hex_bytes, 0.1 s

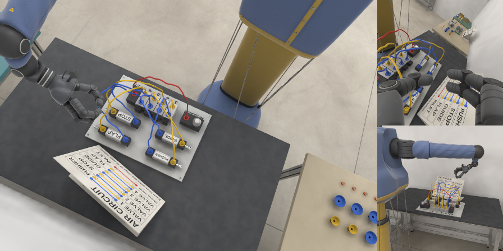R -225 876 349, 76 58 -29, -4 -41 -91, 27, tips 0 -25 158, 15 24 160, -15 24 160. Base. Camera 1251, 10 94 32, 99 -10 0

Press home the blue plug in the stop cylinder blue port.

7FF84582F8847AF75FD29800800800800800800800800800800800800
